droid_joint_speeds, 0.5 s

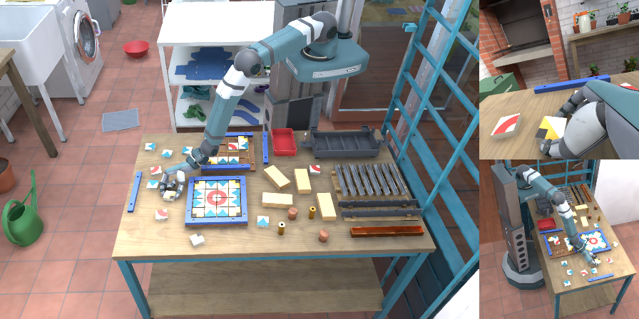R joints 74 92 65 -38 67, 300 -681 14, 70 -41 -59, -51 -86 0, 23, tips 15 19 124, 15 70 125, 7 44 65. Torso joints 818. Base. Camera 1234 -684 1067, -69 21 -70, 29 96 0

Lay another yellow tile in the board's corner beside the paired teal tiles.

[0.00, -0.30, 0.54, -0.29, -0.02, 0.92, 0.000, 0.000, 0.000, 0.000, 0.000, 0.000, 0.000, 0.000, 0.000, 0.000, 0.000, 0.000, 0.000]
